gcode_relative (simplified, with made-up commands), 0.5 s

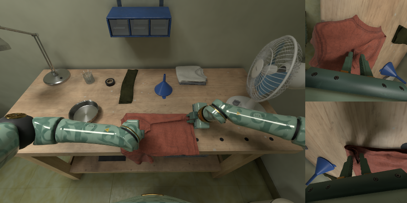R 481 -187 912, 41 26 -87, -90 -1 -43, 20. L 397 77 920, 50 0 -87, 87 1 50, 20. Base. Head 0 50. Camera 109 0 1490, 64 0 -77, 0 -100 0

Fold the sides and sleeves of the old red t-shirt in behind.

T1 G91 G1 X-14.1 Y-11.2 Z23.8 A-0.1 B0.1 C0.0 S25.9
T2 G91 G1 X-13.5 Y1.1 Z24.3 A-0.5 B-0.9 C-2.0 S26.1
